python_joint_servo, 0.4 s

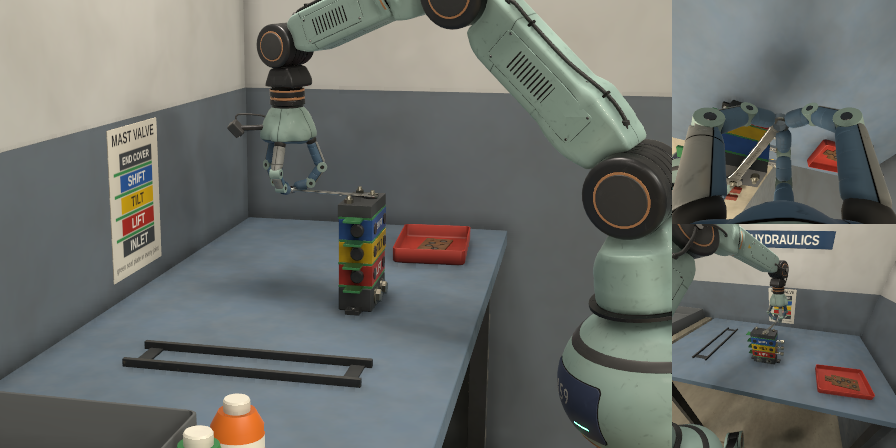R joints 45 30 73 6 69 73, 400 -406 175, -2 -3 -100, -48 -87 4, 14, tips 0 -19 132, 12 3 132, -12 6 131. Torso joints 199. Base. Camera 606 1311 505, -16 -96 -22, -99 16 0
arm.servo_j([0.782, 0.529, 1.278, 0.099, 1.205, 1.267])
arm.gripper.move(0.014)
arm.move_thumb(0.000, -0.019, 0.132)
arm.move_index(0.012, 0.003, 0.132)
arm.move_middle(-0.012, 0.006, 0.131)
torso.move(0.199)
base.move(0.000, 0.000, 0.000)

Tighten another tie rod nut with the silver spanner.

arm.servo_j([0.810, 0.532, 1.278, 0.107, 1.199, 1.315])
arm.gripper.move(0.000)
arm.move_thumb(0.000, -0.002, 0.119)
arm.move_index(0.003, -0.001, 0.125)
arm.move_middle(-0.004, -0.009, 0.121)
